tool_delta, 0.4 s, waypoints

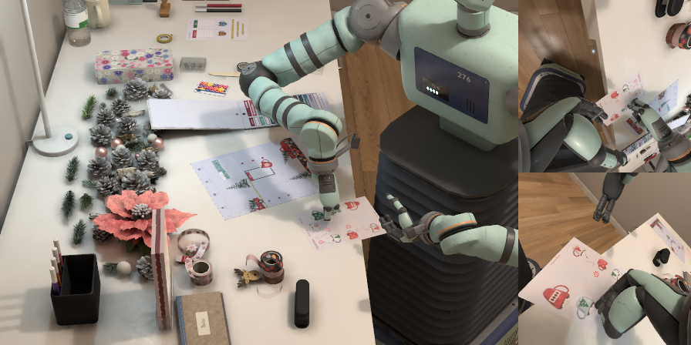R 160 1289 1408, 3 95 31, 9 31 -95, 0, tips 18 37 67, 15 39 104, 5 37 63. L 269 1201 1319, -55 -12 83, 2 -99 -13, 57, tips 12 -4 104, 18 -74 105, 3 -74 105. Camera 1300, 0 64 77, 100 0 0

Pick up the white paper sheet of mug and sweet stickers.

R499501503500500500500t500500500i498512503m500500500 L484464482517486505499t500500500i500501500m500500500
